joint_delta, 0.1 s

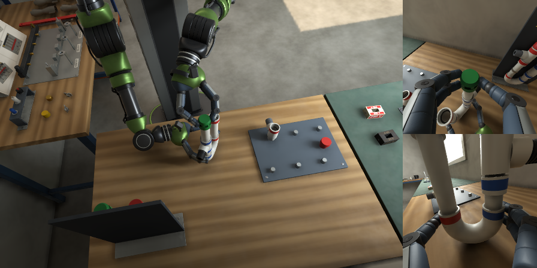R joints 3 9 40 87 -87 -36, 518 -31 51, 69 71 -11, 72 -70 -1, 97, tips 0 -54 145, 12 60 146, -12 59 146. L joints -36 -5 114 12 -45 100, 545 -54 265, 84 -1 -55, -1 -100 -1, 26, tips 0 21 144, 12 -22 146, -12 -21 146. Torso joints 775. Base. Camera 890 -160 810, -48 13 -87, 38 92 -7

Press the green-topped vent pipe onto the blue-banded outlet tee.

R499503495500500498485t500540495i500461499m500464499 L500495469509531490485t500468485i500529487m500528488
